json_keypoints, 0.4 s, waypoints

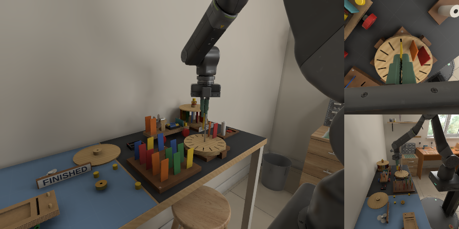R 538 -185 925, 0 0 -100, -66 -75 0, 2. Base. Camera 93 339 1117, 75 -60 -28, -63 -78 0
{"arm": {"points": [538.2, -185.3, 1045.3, 545.3, -176.9, 925.3, 530.8, -193.2, 925.3]}, "base": [0.0, 0.0, 0.000]}

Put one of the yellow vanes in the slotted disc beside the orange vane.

{"arm": {"points": [537.6, -183.6, 1027.2, 544.5, -176.1, 907.2, 531.2, -191.1, 907.2]}, "base": [-0.4, -0.1, 0.000]}
